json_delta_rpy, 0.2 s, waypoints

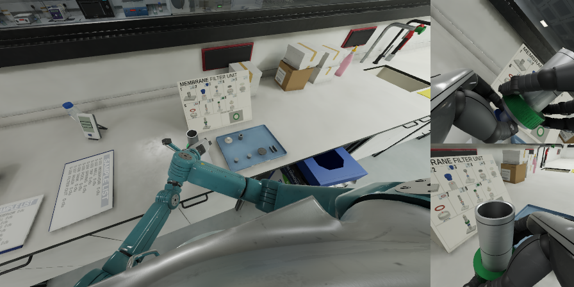R 479 -64 150, 62 17 -76, 27 -96 0, 69, tips 15 3 124, 22 87 125, 4 86 125. L 480 -55 112, 37 -93 -2, -93 -37 -1, 10, tips 15 -29 124, 15 -63 126, 7 -45 65. Base. Camera 92 -24 653, 59 -20 -78, -33 -95 0

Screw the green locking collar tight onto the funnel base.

{"right": {"position": {"x": 2.0, "y": -2.4, "z": 0.0}, "rotation": {"roll": 0.0, "pitch": 0.0, "yaw": 18.0}, "grip": 0.79, "thumb": {"thumb_x": 0.0, "thumb_y": -1.0, "thumb_z": 0.0}, "index": {"index_x": -1.0, "index_y": 5.0, "index_z": 0.0}, "middle": {"middle_x": 0.0, "middle_y": 6.0, "middle_z": 0.0}}, "left": {"position": {"x": -0.1, "y": -0.5, "z": 0.1}, "grip": 0.00, "thumb": {"thumb_x": 0.1, "thumb_y": -6.2, "thumb_z": -1.9}, "index": {"index_x": 1.0, "index_y": 7.0, "index_z": -1.8}, "middle": {"middle_x": -0.9, "middle_y": 0.0, "middle_z": -0.2}}}
